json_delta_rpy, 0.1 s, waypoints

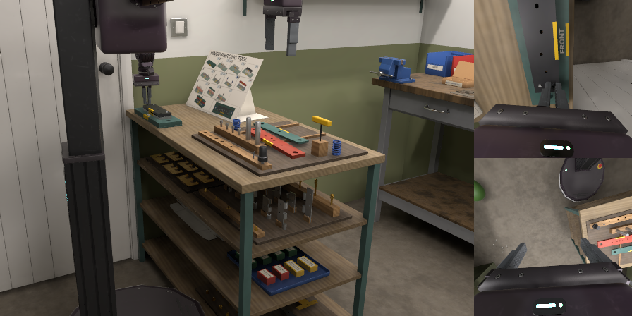R 338 -370 1237, 0 0 -100, 0 100 0, 110. L 206 735 886, 0 0 -100, -100 -1 0, 8. Base. Camera -157 -1420 1361, 33 89 -33, 94 -34 1

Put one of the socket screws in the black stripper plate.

{"right": {"position": {"x": 0.1, "y": -0.7, "z": -0.3}}, "left": {"position": {"x": 0.2, "y": -0.2, "z": -5.5}, "rotation": {"roll": 0.1, "pitch": -0.1, "yaw": -0.1}, "grip": 0.00}}
